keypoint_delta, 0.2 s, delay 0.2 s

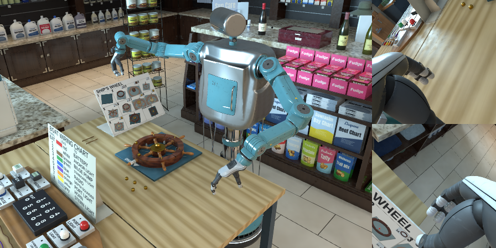R -432 678 1985, 26 94 -22, -72 34 61, 32, tips 15 23 124, 21 70 125, 4 70 125. L 144 871 1082, 0 100 0, 97 0 24, 96, tips 15 11 123, 21 -104 125, 4 -104 125. Base. Camera 991, -1 47 88, 100 3 0

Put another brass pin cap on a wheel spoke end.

R490502519491502496502499496t500500500 L500500500t500500500i500499500m500500500
